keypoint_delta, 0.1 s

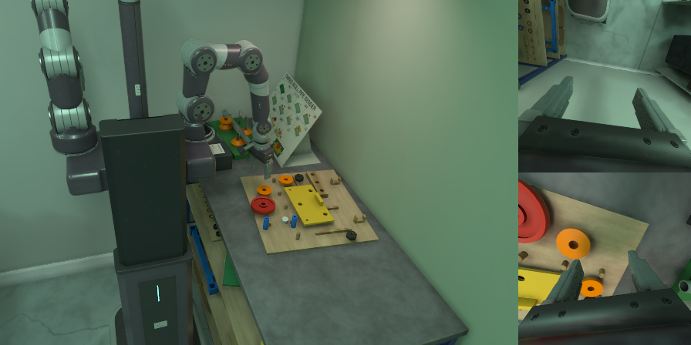R 86 996 1416, 5 100 7, -66 -2 75, 70. L -635 715 1459, 0 100 0, -95 0 -33, 94. Base. Camera 1082, 5 58 81, 100 -8 0

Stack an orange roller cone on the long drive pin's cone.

R515515462499500494507502501 L501500500 B500500500
